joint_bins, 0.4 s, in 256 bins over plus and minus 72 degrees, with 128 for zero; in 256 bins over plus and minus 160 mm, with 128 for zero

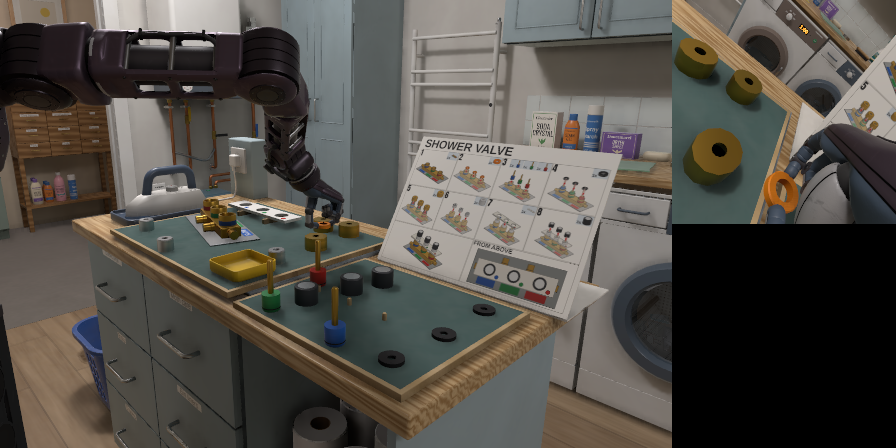R joints 59 96 -91 100 -138 49 -89, 347 -563 77, 0 0 -100, 52 -86 0, 15, tips 14 20 90, 14 58 92, 5 38 54, -8 35 48, -18 34 44. Torso joints 712. Base. Camera -681 -526 372, 96 -6 -27, -6 -100 0

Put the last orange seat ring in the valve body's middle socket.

131 112 136 132 127 141 120 1 128 128 128 128 128 128 128 128 128 128 128 128 128 128 128 128 128 128 128
